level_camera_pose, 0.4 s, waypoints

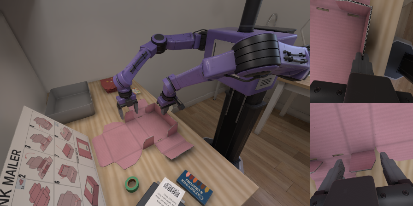R -168 498 626, 0 100 0, -85 0 -52, 78. L 28 494 626, -17 95 25, 85 1 52, 3. Base. Camera 550, -3 57 82, 100 5 0
R458625406500600500415500448078 L507623407483595525585501552003 B500500500

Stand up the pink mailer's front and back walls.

L507625407484595526585500552000
